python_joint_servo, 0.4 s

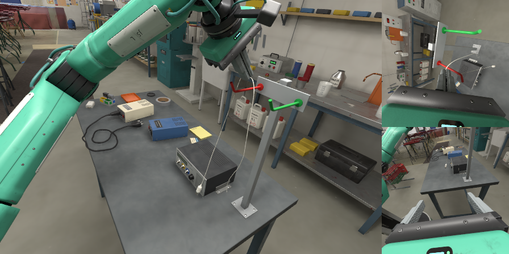R joints 61 27 -28 92 -71 89 -41, 607 -85 212, -12 90 -42, 99 14 1, 110. L joints 131 46 -86 86 -94 95 -44, 645 310 459, 66 7 -74, -74 -9 -67, 1. Torso joints 517. Camera 327 -26 574, 42 75 -51, 89 -45 8
right.servo_j([1.062, 0.468, -0.481, 1.604, -1.247, 1.546, -0.711])
right.gripper.move(0.110)
left.servo_j([2.278, 0.795, -1.508, 1.508, -1.646, 1.661, -0.775])
left.gripper.move(0.001)
torso.move(0.517)

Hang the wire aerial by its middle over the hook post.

right.servo_j([1.062, 0.468, -0.481, 1.605, -1.247, 1.546, -0.711])
left.servo_j([2.252, 0.801, -1.515, 1.516, -1.664, 1.632, -0.773])
left.gripper.move(0.005)
